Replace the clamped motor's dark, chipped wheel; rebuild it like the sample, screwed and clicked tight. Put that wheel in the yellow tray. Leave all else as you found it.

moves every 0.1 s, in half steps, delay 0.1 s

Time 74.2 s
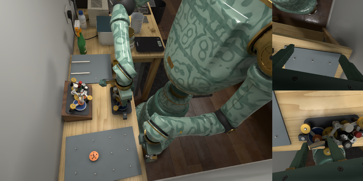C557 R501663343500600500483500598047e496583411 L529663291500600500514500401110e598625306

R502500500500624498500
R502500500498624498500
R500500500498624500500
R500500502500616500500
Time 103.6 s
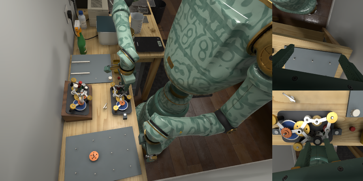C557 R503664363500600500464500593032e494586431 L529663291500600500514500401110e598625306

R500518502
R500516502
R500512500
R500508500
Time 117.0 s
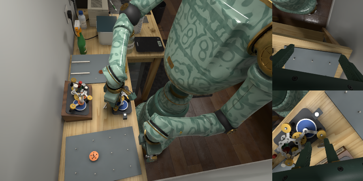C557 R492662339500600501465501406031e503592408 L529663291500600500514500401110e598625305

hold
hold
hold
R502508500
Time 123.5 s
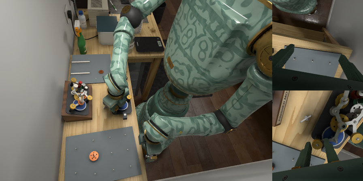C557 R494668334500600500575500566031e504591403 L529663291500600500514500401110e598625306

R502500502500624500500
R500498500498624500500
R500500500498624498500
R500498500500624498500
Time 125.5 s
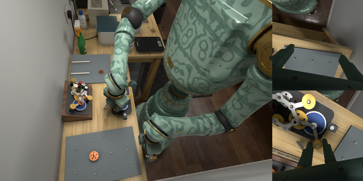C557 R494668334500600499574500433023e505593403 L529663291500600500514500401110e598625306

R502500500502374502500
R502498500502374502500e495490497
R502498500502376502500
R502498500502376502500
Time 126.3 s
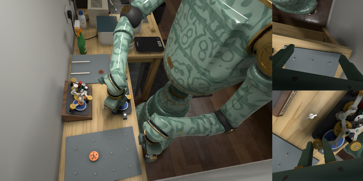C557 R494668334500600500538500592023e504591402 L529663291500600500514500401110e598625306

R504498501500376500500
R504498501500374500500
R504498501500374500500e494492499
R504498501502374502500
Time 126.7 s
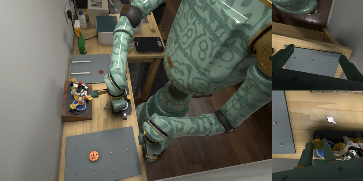C557 R494668334500600500462500592023e504591402 L529663291500600500514500401110e598625306

R504498501502376502500
R503498503502384500500
R503498503500426500500
R503500503500470500500
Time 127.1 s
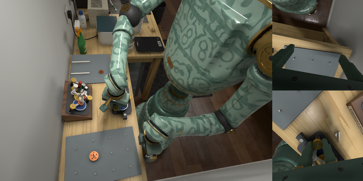C557 R494668334500600500404500530023e503589402 L529663291500600500514500401110e598625306

hold
hold
R502498500500500500500
hold
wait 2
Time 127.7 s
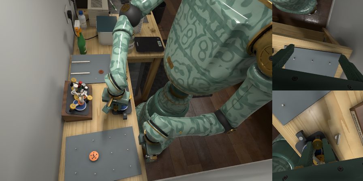C557 R494668334500600500401500516023e503590402 L529663291500600500514500401110e598625306

R500500500500500500500
hold
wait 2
R502500500500500500510
R502500500500502500508
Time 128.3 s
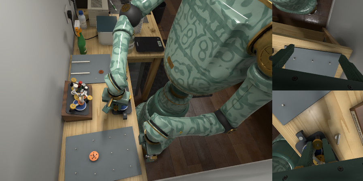C557 R494668334500600500401500516023e503590402 L529663291500600500514500401110e598625306

R502500502500512500500
R502498502500554500500
R502498500500596500500
R500498500500620498500
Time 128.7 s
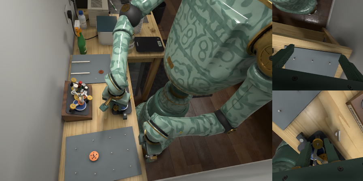C557 R494668335500600500408500540031e503590402 L529663291500600500514500401110e598625306

R500500500500624498500
R500500500500624500500
R500500500500624500500e498498500
R500498500498624500500
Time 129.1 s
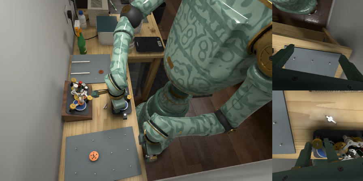C557 R494668335500600500473500596031e504591402 L529663291500600500514500401110e598625306

R500498500500624500500
R502498500500624498500
R500500500500624498500
R500500502498624500500
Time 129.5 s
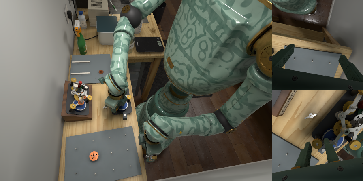C557 R494668334500600500558500581031e504591402 L529663291500600500514500401110e598625306

R502500500500624500500
R502500500500624498500e502500498
R500498500500624498500
R498498500498624500500
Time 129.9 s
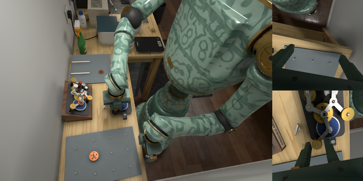C557 R494668335500600500600500505031e505592403 L529663291500600500514500401110e598625306

R500500500498626500500
R500500502500624500500
R502498500500624498500e502502500
R502498500498624498500
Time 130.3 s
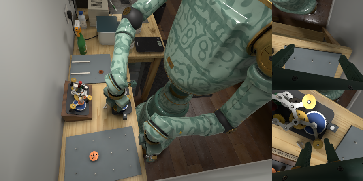C557 R494668335500600500566500425031e506593403 L529663291500600500514500401110e598625306

R500500500498624500500
R500500502500624500500
R500500500500616500500
R500500500500576500500e500500500
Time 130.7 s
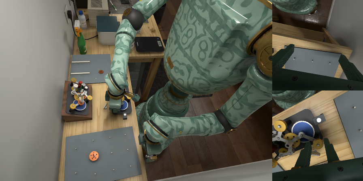C557 R494668335500600500484500401031e506594403 L529663291500600500514500401110e598625306

R502500500500522500482
R500498500500456500500
R500498500500406500500
R502498502500380500500
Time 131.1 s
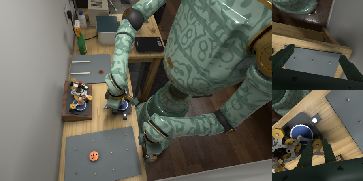C557 R494668334500600500484500401024e506594403 L529663291500600500514500401110e598625306

R502498502500376500500
R502498500502374500500
R502498500502374502500
R502498500500374502500
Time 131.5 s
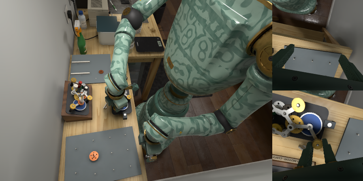C557 R494668334500600500566500425024e506594403 L529663291500600500514500401110e598625306

R502498500502374502500e494488499
R502498502502376502500
R502498500502376502500
R502498500502376502500
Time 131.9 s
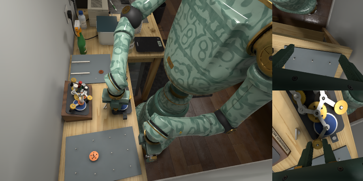C557 R494668334500600499600500505024e505592403 L529663291500600500514500401110e598625306

R502498500502376502500
R502498500500374502500
R502498500500374502500
R502498500500376502500
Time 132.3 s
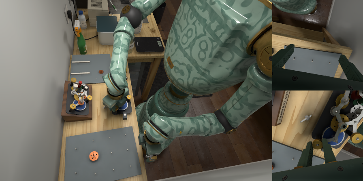C557 R494668334501600500558500582024e504591403 L529663291500600500514500401110e598625306

R502498500500376502500
R502498500500374502500
R502498500500376502500
R502498500500376502500
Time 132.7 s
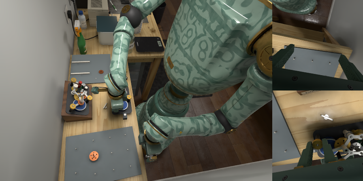C557 R494668334500600500472500596024e504591402 L529663291500600500514500401110e598625306

R502498500500376500500e494492499
R502498500502374500500
R502498500502382502500
R502498500500426502500
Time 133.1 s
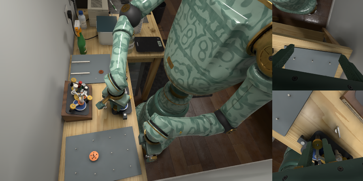C557 R494668334500600500408500538024e503590402 L529663291500600500514500401110e598625306

R502498500500470500500
hold
hold
R502498500500502500510
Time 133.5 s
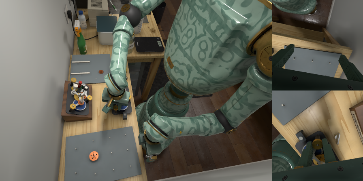C557 R494668334500600500401500516024e503590402 L529663291500600500514500401110e598625306

R502498500500512500507
R502498500500552500500
R502500502500596500500
R500500502500618500500
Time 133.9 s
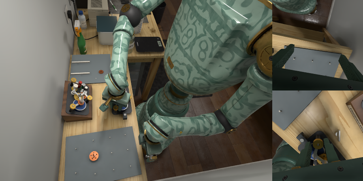C557 R494668334500600500405500531031e503590402 L529663291500600500514500401110e598625306

R500500502500624498500e500498500
R500498500500624498500
R500498500500624500500
R500500500500624500500
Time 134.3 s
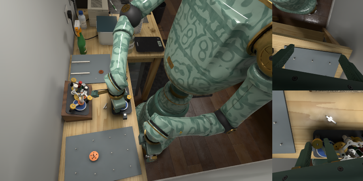C557 R494668335500600500473500596031e504590402 L529663291500600500514500401110e598625306

R500500500498626500500
R500498500498626500500
R502498500500624498500e500500500
R502500500500624498500
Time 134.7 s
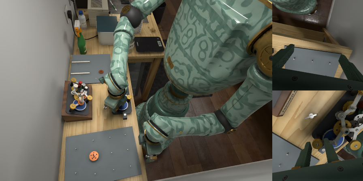C557 R494668335500600500559500581031e504591403 L529663291500600500514500401110e598625306

R500500500500624500500
R500500500500624500500
R500498502498624498500
R500498500498624498500e500500502
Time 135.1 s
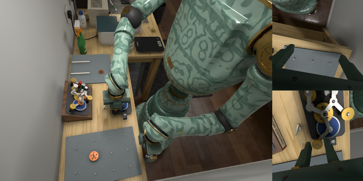C557 R494668334500600500600500505031e505592403 L529663291500600500514500401110e598625306

R500500500500624500500
R500500500500624500500
R500500500498624498500
R500498502498624498500
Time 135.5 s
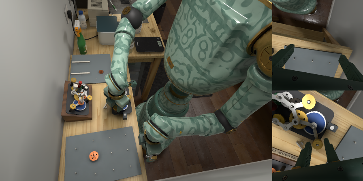C557 R494668334500600500574500433031e505593403 L529663291500600500514500401110e598625306

R500498502500624498500
R502500500500624500500e502502498
R502500498500616500500
R500498500500574500500
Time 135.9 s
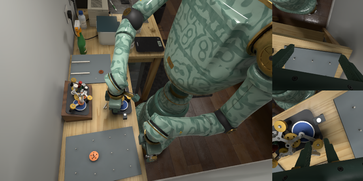C557 R494668335500600500483500401031e506594403 L529663291500600500514500401110e598625306

R500498500500522500482
R500500500500458500500
R502500502500406500500
R502500502500380500500
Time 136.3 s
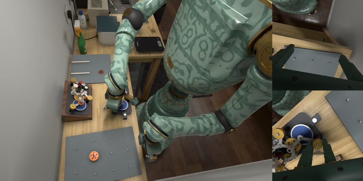C557 R494668334500600500483500402023e506594403 L529663291500600500514500401110e598625306

R502500502500376502500
R502500502500376502500
R502500500502376500500
R502500500502376500500
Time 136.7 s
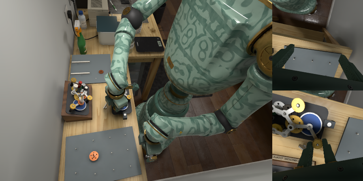C557 R494668334500600499566499425023e505593404 L529663291500600500514500401110e598625306

R502500500502378502500e492490498
R502500502502378502500
R502500502502376502500
R502500500502376502500
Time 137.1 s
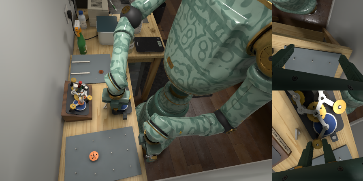C557 R494668334500600500600500503023e504592403 L529663291500600500514500401110e598625306

R502500500500376502500
R502500500500376502500
R502500500500376502500
R502500500500376502500
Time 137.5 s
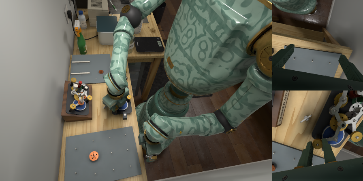C557 R494668334500600500569500572023e504591403 L529663291500600500514500401110e598625306

R502500500500376502500
R502500500500376502500
R502500500502376500500
R502500500502378500500e497492497
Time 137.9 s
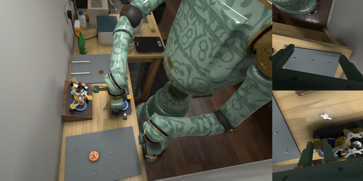C557 R494668334500600500487500599023e504591403 L529663291500600500514500401110e598625306

R502500500500378502500
R502500500500376502500
R502498502500384500500
R502496500502426500500
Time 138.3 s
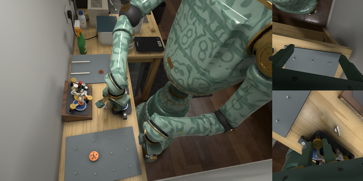C557 R494668334500600500410500543023e503590403 L529663291500600500514500401110e598625306

R502492500500470500500
R502492500500494500500
hold
hold
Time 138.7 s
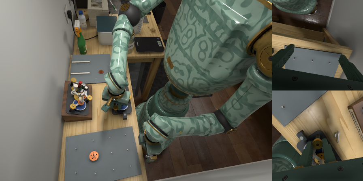C557 R494667335500600500402500521023e503589403 L529663291500600500514500401110e598625306

R502478500
R499458506500504500500
R489454530500526500500
R475464560500548500500
